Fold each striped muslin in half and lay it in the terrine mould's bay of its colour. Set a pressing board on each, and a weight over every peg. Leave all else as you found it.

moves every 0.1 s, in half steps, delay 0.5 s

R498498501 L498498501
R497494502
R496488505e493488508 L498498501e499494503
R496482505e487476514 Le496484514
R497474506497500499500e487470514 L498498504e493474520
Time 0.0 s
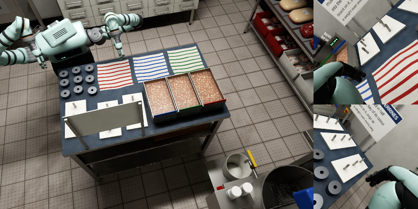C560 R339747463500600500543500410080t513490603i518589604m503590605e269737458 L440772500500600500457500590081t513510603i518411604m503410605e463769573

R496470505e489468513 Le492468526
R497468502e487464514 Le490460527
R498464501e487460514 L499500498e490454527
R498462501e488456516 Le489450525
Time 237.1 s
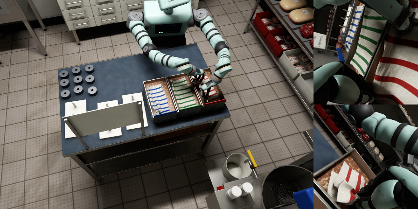C560 R562783457511599492596491525000t512533606i519542606m503542605e488766502 L571784426514591462597496526000t511464605i520458606m504458606e603772511

Re492478498
Re489472497
Re490472499
Re493472500
Re497470502
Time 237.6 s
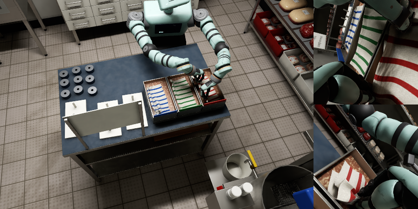C560 R562783457511599492596491526000t512533606i519542606m503542605e488765501 L571784426514591462597496526000t511464605i520458606m504458606e603772511

Re500472504
R496494505e503472505
Re506476506
hold
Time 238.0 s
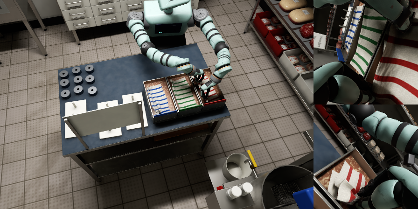C560 R562783457511599492596492525000t512533606i519542606m503542605e485761501 L571784426514591462597496526000t511464605i520458606m504458606e603772511

hold
hold
R498498504501500497500
R498496504503500494500
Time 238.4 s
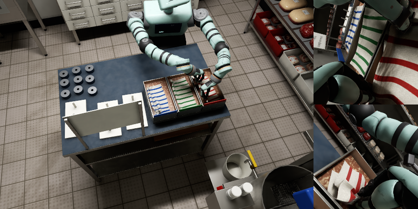C560 R562783457511599492596492526000t512533606i519542606m503542605e483754501 L571784426514591462597496526000t511464605i520458606m504458606e603772511

R496494505505500488500 L499494503501500497500
R496494505505500485500
R495492503506500483500e488532491 L498494504500500496500
R495492503508498482500e489540493 L500494504501500495500
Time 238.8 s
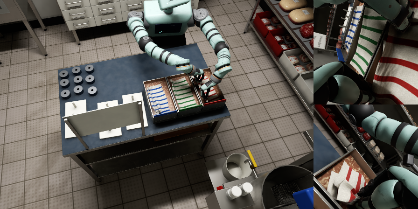C560 R562783457511599492596491525000t512533606i519542606m503542605e483752501 L571784426514591462597496526000t511464605i520458606m504458606e603772511

R495494503508498482500e492538493
R497494502506500483500 L498494504500500496500
R497494502508500482500e495536499 L498494504500500496500
R496494505507500480500 L499494505502500496500
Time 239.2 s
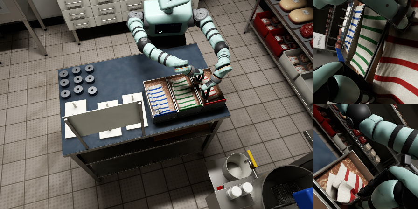C560 R563782457520598496595481525000t512533606i519542606m503542605e479756500 L571784426515591462596494526000t511464605i520458606m504457606e602771511

R496496505508498482500e500538500 L498496504502500496500
R495498503508498482500 L498496504500500496500
R497500502508498482500e506540503
R497498502508498482500 L499496503501500497500
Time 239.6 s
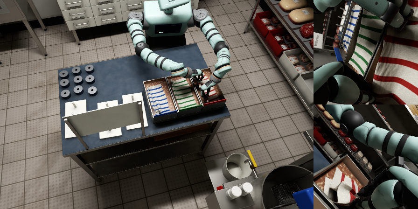C560 R563781457534594501591467524000t512533606i519542606m503542605e476763498 L572783426519591463596491526000t511464605i520458606m504457606e602770510

R495498503508498482500e506534503
R495496503506500483500 L498496504501500497500
R498498504506500483500e513532506 L498496504500500496500
R498498504508498482500 L499496505500500496500
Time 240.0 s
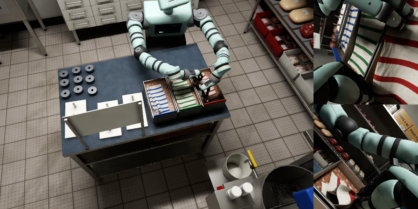C560 R563781457547588507585453523000t512533606i519542606m503542605e474771498 L572783427521591463596488525000t511464605i520458606m504457606e601770510

R496498505508498482500 L499498505501500497500
R496498505506498483500 L499498503501500497500
R497498502505498488500e515516505
R497498502503500494500
